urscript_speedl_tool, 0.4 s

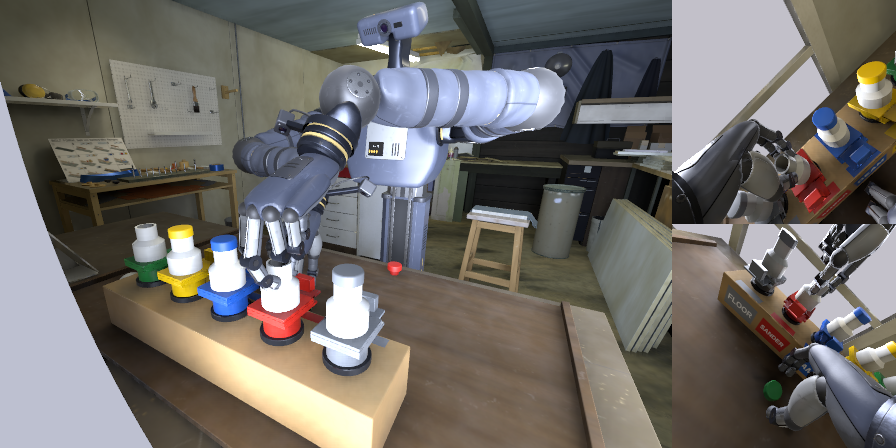R -57 263 471, 0 100 -1, -36 -1 -93, 54, tips 15 12 125, 24 81 126, 6 81 126, -10 40 66, -22 39 59. L -67 156 320, -2 100 -2, 66 3 75, 18, tips 16 -26 124, 27 -58 125, 4 -59 124, -10 -43 56, -22 -42 50. Base. Camera 321, 0 29 96, 100 0 0

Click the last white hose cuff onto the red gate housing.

speedl(in_tool([-0.001, 0.000, 0.002, 0.00, 0.00, 0.00]), a=5) # right
rq_move(110) # right
set_thumb([0.000, 0.000, 0.000]) # right
set_index([0.000, 0.000, 0.000]) # right
set_middle([0.000, 0.000, 0.000]) # right
set_ring([0.000, 0.000, 0.000]) # right
set_little([0.000, 0.000, 0.000]) # right
speedl(in_tool([0.000, 0.000, -0.053, 0.00, 0.00, 0.00]), a=5) # left
rq_move(247) # left
set_thumb([0.000, 0.000, 0.000]) # left
set_index([0.000, 0.000, 0.000]) # left
set_middle([0.000, 0.000, 0.000]) # left
set_ring([0.000, 0.000, 0.000]) # left
set_little([0.000, 0.000, 0.000]) # left
set_base([0.000, 0.000, 0.000])
